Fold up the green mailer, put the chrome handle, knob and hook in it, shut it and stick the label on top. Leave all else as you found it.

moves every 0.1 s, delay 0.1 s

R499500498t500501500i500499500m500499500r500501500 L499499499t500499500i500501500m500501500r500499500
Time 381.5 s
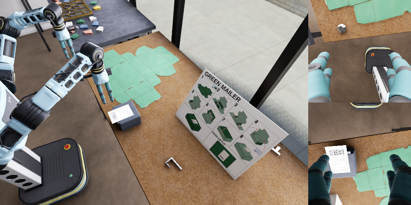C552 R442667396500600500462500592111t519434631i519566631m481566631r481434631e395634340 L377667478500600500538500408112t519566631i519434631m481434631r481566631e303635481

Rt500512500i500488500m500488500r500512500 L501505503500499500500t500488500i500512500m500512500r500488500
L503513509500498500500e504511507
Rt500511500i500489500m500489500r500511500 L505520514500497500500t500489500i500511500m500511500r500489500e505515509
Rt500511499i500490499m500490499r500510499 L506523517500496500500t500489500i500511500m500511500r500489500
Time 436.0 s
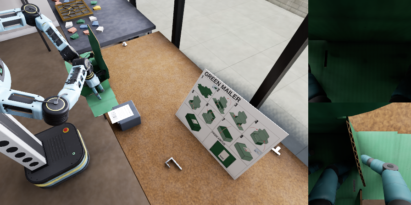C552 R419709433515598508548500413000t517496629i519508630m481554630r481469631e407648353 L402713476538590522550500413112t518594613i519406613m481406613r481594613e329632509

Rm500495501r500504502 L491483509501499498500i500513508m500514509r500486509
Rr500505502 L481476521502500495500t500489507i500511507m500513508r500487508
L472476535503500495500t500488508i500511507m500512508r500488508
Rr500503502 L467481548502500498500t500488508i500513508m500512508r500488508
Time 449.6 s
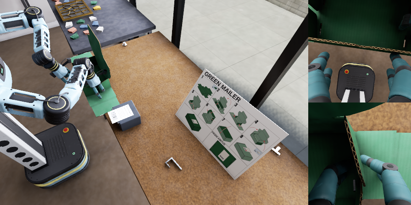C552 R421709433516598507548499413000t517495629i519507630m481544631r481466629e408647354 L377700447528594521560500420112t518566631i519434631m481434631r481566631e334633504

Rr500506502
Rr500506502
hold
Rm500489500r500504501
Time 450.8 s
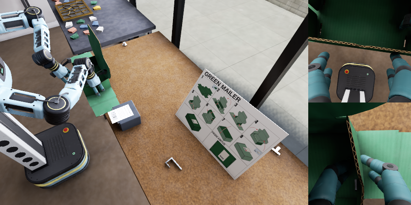C552 R420709434514599509548501412000t517495629i519507630m481525630r481470631e408647353 L377700447528594521560500420112t519566631i519434631m481434631r481566631e334633504

Rm500493498r500501499
Rr500502500 Lt501499499
Rr500504500
Rr500505501
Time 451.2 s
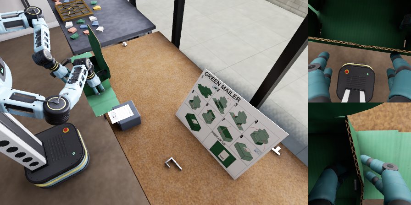C552 R420709434515599509548501412000t517495629i519507630m481518628r481469630e408647353 L377700447527594521560500420112t519566631i519434631m481434631r481566631e334633504

R502511499m500494501r500506501
Rm500486494r500507501 Lt500500501
Rm500486494r500508501
Rm500486493
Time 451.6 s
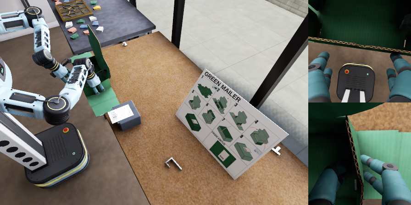C552 R420709434514599509548501412000t517495629i519507630m481510626r481470631e408647353 L377700447527594521560500420112t519566631i519434631m481434631r481566631e334633504

Rm500487492
Rm500488492
Rm500488491
Rm500489491
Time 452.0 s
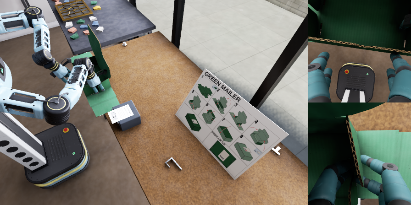C552 R420709434514599509548502412000t517495629i519507630m481496618r481470632e408647353 L377700447528594521560500420112t519566631i519434631m481434631r481566631e334633504

Rm500489490r500508499
hold
hold
Rm500492490r500500499
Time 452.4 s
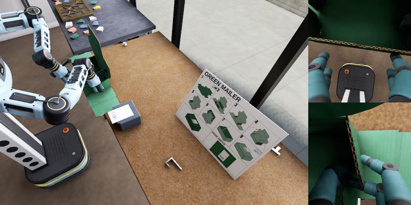C552 R420709434514599509548501412000t517495629i519507630m481487610r481470631e408647353 L377700447528594521560500420112t519566631i519434631m481434631r481566631e334633504

hold
Rr500502500
Rr500504501
Rr500506501
Rr500507502
Rr500506502
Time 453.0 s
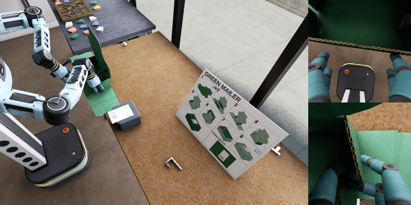C552 R420709433515599509549501413000t517495630i519507629m481484607r481468631e408647353 L377700447528594521560500420112t518566631i519434631m481434631r481566631e334633504

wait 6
Lt501501500
hold
hold
hold
L483502504t501514492i500488493m500488493r500512493
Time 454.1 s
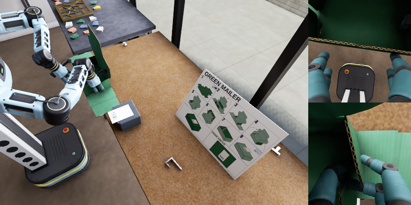C552 R420709433514599509549502413000t517495630i519507629m481484607r481468632e408647353 L377700447528594521560500420112t519566631i519434631m481434631r481566631e334633504

L465504510500499501500t501530479i500475484m500475484r500525484
L455505526t500530478i500473482m500473482r500527482
L458505543t499516488i500481487
L466507555t499504497m500491493
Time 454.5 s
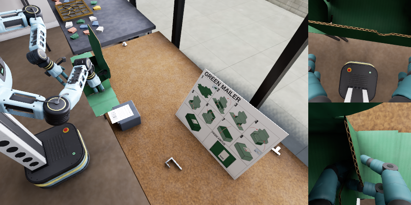C552 R420709433514599510549502413000t517495630i519507629m481484607r481468632e408647353 L367701451527594521561500421112t519593614i519411617m481411617r481589618e330633509

L473510560t500499501
L479513563e435490532
L483515565e431490527
L480516568497499500500m500499499e420491520
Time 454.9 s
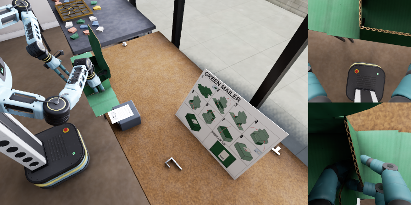C552 R420709433514599510549502413000t517495630i519507629m481484607r481468632e408647352 L358704472527594521561500421112t519594613i519406613m481407614r481594613e309630522

L472516569494499499500e407492512
L461514564488498498500e392495500
L454512557483497497500
L455515553479496496500
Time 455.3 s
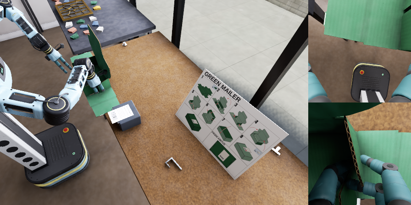C552 R420709433514599510549502413000t517495630i519507629m481484607r481469632e408647352 L347709494528595512561492421112t519594613i519406613m481406613r481594613e279628528

L462520553478496496500
L471524555477496495500
L477527553478495494500
L485529540479494492500
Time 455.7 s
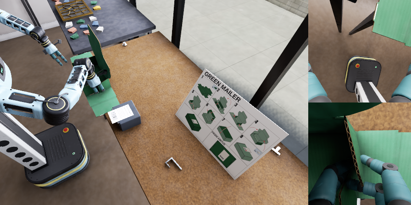C552 R420709433514599510548502413000t518495630i519507629m481484607r481469632e408647352 L334716511533594488564468430112t519594613i519406613m481406613r481594613e251627520

L492530522481492490500
L499531504482490488500
L502532493483489487500
L505533488484489487500
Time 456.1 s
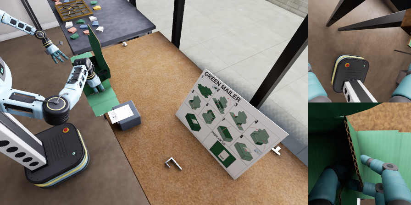C552 R420709433514599510549502413000t517495630i519507629m481484607r481469632e408647352 L332726518546584470564446446112t519594613i519406613m481406613r481594613e252628520

L508532489486489488500e523518507
L517524495490492491500
L525512500
L526497505501499501500
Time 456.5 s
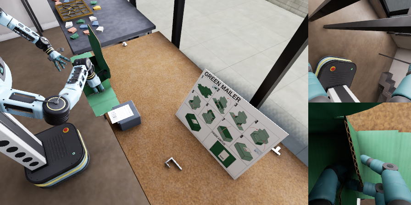C552 R420709433514599510549502413000t517495630i519507629m481484607r481469632e408647352 L335735516559572464562431463112t519594613i519406613m481406613r481594613e259633523

L519485507506501506500
L509475508510502510500
L502468508513502513500
L499464507515502514500
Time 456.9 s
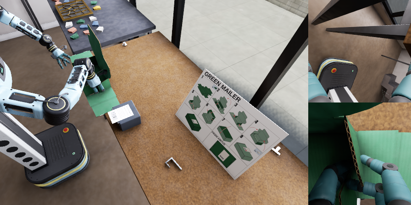C552 R420709433514599510549502413000t518495630i519507629m481484607r481469632e408647352 L340730518554578468565437458112t519594613i519406613m481406613r481594613e262632524

L499463507516503514500t499501499
L500463506517503514500
L501462506518504513500
L505462505518507510500
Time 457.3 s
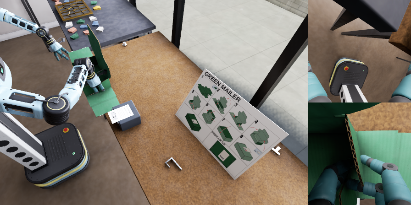C552 R420708433514599509549501413000t518495630i519507629m481484607r481469632e408647353 L339718520540590482572457445112t518594613i519406613m481406613r481594613e255627522

L509463505518510506500
L513464503517514503500
L514467502515515501500
L511477501510512501500t501502498
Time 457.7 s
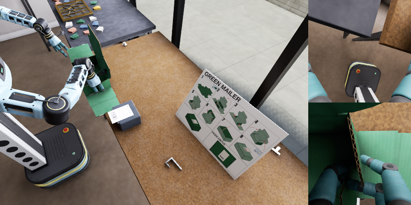C552 R420708433514599509549501413000t518495630i519507629m481484607r481468632e408647353 L341706523533594498567475430112t518593614i519406613m481406613r481594613e253627521

R501512499 L507488500
hold
Lt500503497
hold
